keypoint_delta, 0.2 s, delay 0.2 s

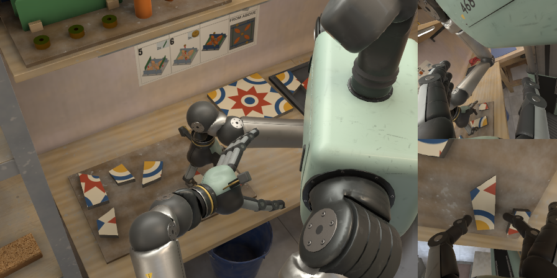R -9 1130 885, 2 100 0, 72 -1 69, 57, tips 0 -38 145, 23 103 129, 0 37 147, -23 102 129. L 107 819 657, 73 25 63, 42 56 -71, 126, tips 0 76 145, 23 -74 147, 0 -74 147, -23 -74 147. Camera 1190, 0 74 67, 100 0 0

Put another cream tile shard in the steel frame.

R497500498496500500506500502t500500500i500500500m500500500r500500500 L501500500500500500500500500
